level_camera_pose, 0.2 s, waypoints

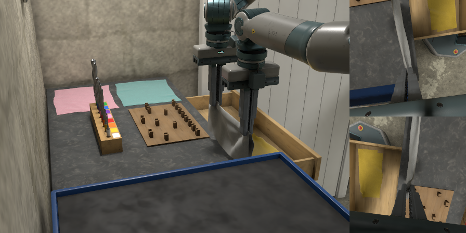R 117 441 1087, 0 100 0, -96 0 -29, 8. L 176 441 899, 0 100 0, 96 0 29, 3. Camera 1378, 0 41 91, 100 1 0
R529610522500600500404500471008 L544610475500600500596500529003

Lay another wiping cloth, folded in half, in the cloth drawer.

R535611532502600501404502471005 L550611485502600501596498529003
